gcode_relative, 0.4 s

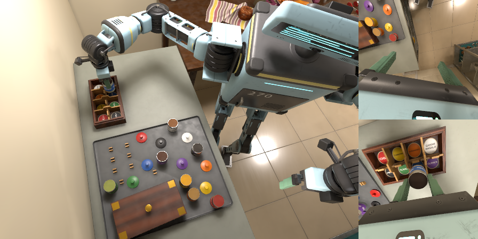R 88 -712 134, -1 0 -100, -90 -43 1, 47. L 480 20 356, 0 -1 -100, 0 100 -1, 110. Base. Camera 633 -360 946, -45 0 -89, -15 99 8

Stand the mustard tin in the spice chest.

T1 G91 G1 X0.2 Y0.4 Z-47.7 A0.0 B0.0 C0.0 S37.0
